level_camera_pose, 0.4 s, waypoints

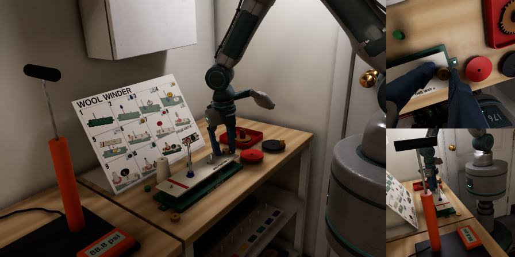R 96 456 948, 11 99 3, 96 -12 27, 34. Base. Camera 517, -2 37 93, 100 6 0
R524614487511599503596488527034 B500500500

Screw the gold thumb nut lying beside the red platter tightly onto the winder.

R522614489506599511548487587034
